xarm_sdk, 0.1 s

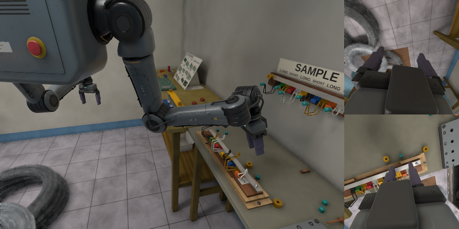R 85 -669 969, -4 -32 -95, -96 -24 12, 38. L 505 238 912, 0 0 -100, 0 -100 0, 94. Base. Camera -493 -440 1387, 88 13 -46, 15 -99 0
right.set_servo_cartesian([84.5, -669.4, 969.3, 172.8, -17.6, -74.1])
right.set_gripper_position(341)
left.set_servo_cartesian([505.0, 238.0, 911.8, 179.9, 0.0, 0.0])
left.set_gripper_position(850)
base.move(0.0, 0.0, 0.0)

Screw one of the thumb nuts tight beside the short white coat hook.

right.set_servo_cartesian([62.9, -686.8, 963.3, 166.9, -11.9, -50.5])
left.set_servo_cartesian([505.0, 238.3, 911.9, 180.0, 0.0, 0.0])
base.move(0.0, 0.1, 0.0)
